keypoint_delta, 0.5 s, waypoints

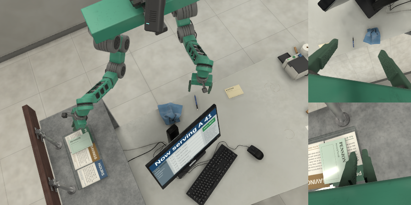R -619 1419 538, -53 81 -24, -41 0 91, 14. L 113 1443 761, -8 100 -6, -99 -7 14, 104. Base. Camera 1963, -10 90 43, 99 11 0

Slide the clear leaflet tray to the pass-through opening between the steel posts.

R575450542525500442473500556 L500500500 B500500500
